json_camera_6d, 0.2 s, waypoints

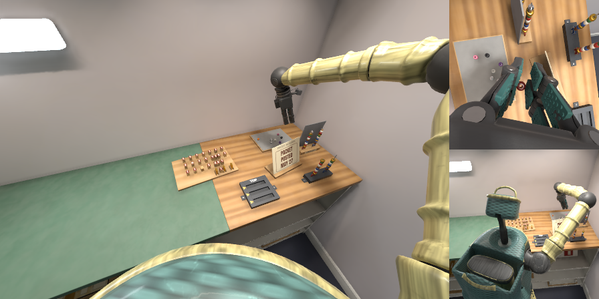R 344 -162 807, 41 70 59, -11 68 -73, 15. Base. Camera 669, 0 -73 -68
{"arm": {"position": [0.344, -0.162, 0.807], "rotation": [0.907, -0.232, -0.350, -0.107, 0.678, -0.727], "gripper": 0.015}, "base": [0.000, 0.000, 0.000]}

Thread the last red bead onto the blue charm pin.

{"arm": {"position": [0.368, -0.155, 0.789], "rotation": [0.911, -0.335, -0.239, 0.058, 0.681, -0.730], "gripper": 0.013}, "base": [0.000, 0.000, 0.000]}
